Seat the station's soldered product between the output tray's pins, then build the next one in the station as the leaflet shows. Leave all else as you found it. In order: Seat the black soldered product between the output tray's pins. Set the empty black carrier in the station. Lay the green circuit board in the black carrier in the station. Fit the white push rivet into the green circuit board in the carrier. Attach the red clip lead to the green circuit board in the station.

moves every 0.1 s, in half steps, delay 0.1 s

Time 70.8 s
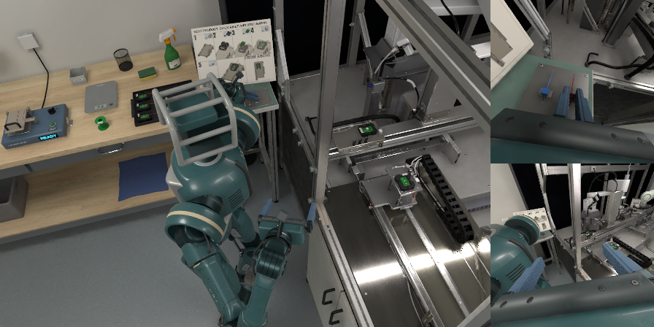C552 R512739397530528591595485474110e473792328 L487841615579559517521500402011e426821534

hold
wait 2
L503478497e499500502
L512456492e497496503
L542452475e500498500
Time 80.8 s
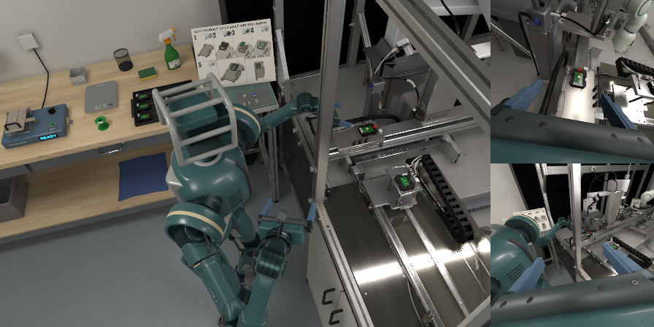C552 R512739397530528591595485474110e473792328 L579811547579559517520501402110e479827549

done
